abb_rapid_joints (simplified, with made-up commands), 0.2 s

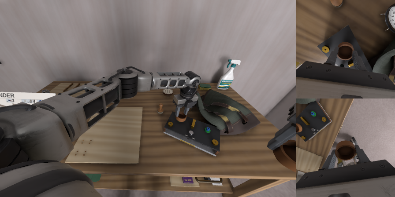R joints 103 48 -78 121 109 -104 96, 342 -165 1100, 0 0 -100, -34 -94 0, 57. L joints 82 12 -92 54 -94 82 -92, 565 90 890, 0 1 -100, 72 -70 -1, 44. Torso joints 430. Base. Head 30 38. Camera 114 43 1316, 68 40 -61, 50 -87 0
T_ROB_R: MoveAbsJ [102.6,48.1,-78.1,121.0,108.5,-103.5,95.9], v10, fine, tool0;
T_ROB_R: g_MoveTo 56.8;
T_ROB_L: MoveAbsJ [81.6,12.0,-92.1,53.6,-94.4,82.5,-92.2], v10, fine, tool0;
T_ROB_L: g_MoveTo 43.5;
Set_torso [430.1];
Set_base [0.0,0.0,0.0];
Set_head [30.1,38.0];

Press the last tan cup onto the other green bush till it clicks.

T_ROB_R: MoveAbsJ [102.8,48.1,-77.9,121.0,108.7,-103.7,95.9], v10, fine, tool0;
T_ROB_R: g_MoveTo 46.8;
T_ROB_L: MoveAbsJ [82.1,12.4,-92.0,54.6,-94.3,82.9,-91.7], v20, fine, tool0;
T_ROB_L: g_MoveTo 65.5;
Set_base [-0.2,0.1,0.0];
Set_head [30.0,38.0];
